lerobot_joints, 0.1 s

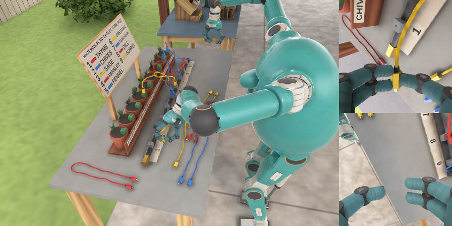R joints 63 105 -43 112 108 -90 49, 368 -424 224, 1 1 -100, 94 -35 0, 26, tips 0 -23 130, 12 21 131, -12 21 131. L joints 95 66 -93 121 -127 90 -72, 495 286 114, 46 44 -77, -74 -30 -61, 7, tips 0 14 128, 12 -10 131, -12 -10 130. Torso joints 472. Base. Camera 195 1022 933, 25 -72 -65, -96 -25 -8
{"right_j1.pos": 62.5, "right_j2.pos": 104.9, "right_j3.pos": -42.8, "right_j4.pos": 112.2, "right_j5.pos": 107.7, "right_j6.pos": -90.3, "right_j7.pos": 49.1, "right_grip.pos": 21, "right_thumb_x.pos": 0.0, "right_thumb_y.pos": -22.6, "right_thumb_z.pos": 129.9, "right_index_x.pos": 11.5, "right_index_y.pos": 20.7, "right_index_z.pos": 130.8, "right_middle_x.pos": -11.5, "right_middle_y.pos": 21.2, "right_middle_z.pos": 130.6, "left_j1.pos": 94.6, "left_j2.pos": 66.0, "left_j3.pos": -92.7, "left_j4.pos": 120.6, "left_j5.pos": -126.5, "left_j6.pos": 90.4, "left_j7.pos": -72.5, "left_grip.pos": 6, "left_thumb_x.pos": 0.0, "left_thumb_y.pos": 13.9, "left_thumb_z.pos": 128.2, "left_index_x.pos": 11.5, "left_index_y.pos": -10.4, "left_index_z.pos": 130.6, "left_middle_x.pos": -11.5, "left_middle_y.pos": -10.3, "left_middle_z.pos": 130.3, "t1.pos": 471.8, "forward.pos": 0.0, "left.pos": 0.0, "turn_left.pos": 0.0}

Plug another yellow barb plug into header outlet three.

{"right_j1.pos": 62.5, "right_j2.pos": 105.2, "right_j3.pos": -42.7, "right_j4.pos": 112.2, "right_j5.pos": 107.9, "right_j6.pos": -90.2, "right_j7.pos": 48.9, "right_grip.pos": 21, "right_thumb_x.pos": 0.0, "right_thumb_y.pos": -22.8, "right_thumb_z.pos": 130.0, "right_index_x.pos": 11.5, "right_index_y.pos": 20.6, "right_index_z.pos": 130.8, "right_middle_x.pos": -11.5, "right_middle_y.pos": 21.9, "right_middle_z.pos": 131.3, "left_j1.pos": 98.5, "left_j2.pos": 52.2, "left_j3.pos": -97.0, "left_j4.pos": 119.7, "left_j5.pos": -130.7, "left_j6.pos": 105.9, "left_j7.pos": -45.6, "left_grip.pos": 0, "left_thumb_x.pos": 0.0, "left_thumb_y.pos": -0.9, "left_thumb_z.pos": 117.9, "left_index_x.pos": 11.5, "left_index_y.pos": 4.3, "left_index_z.pos": 121.2, "left_middle_x.pos": -11.5, "left_middle_y.pos": 4.5, "left_middle_z.pos": 121.0, "t1.pos": 471.0, "forward.pos": 0.0, "left.pos": 0.0, "turn_left.pos": 0.0}
